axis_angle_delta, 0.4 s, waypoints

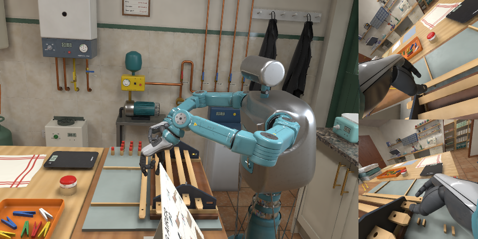R 594 -26 954, -1 85 -53, 100 1 0, 14, tips 15 27 124, 15 67 125, 7 44 71. L 617 366 1005, 0 0 -100, -98 -22 0, 14, tips 15 -26 125, 15 -67 125, 6 -44 74. Base. Camera 626 1317 1516, -10 -95 -31, -99 8 6

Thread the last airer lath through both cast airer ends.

right position: 2.0 2.2 1.9; rotation: -0.99 -0.05 0.12 15.9; gripper: 1.3; thumb: 0.0 0.0 0.0; index: 0.0 0.0 0.0; middle: 0.0 0.0 0.3
left position: -0.5 5.4 -0.6; rotation: -0.01 0.02 -1.00 4.3; gripper: 1.4; index: 0.0 0.0 0.0; middle: 0.0 0.0 -0.1
base: 0.0 0.0 0.0
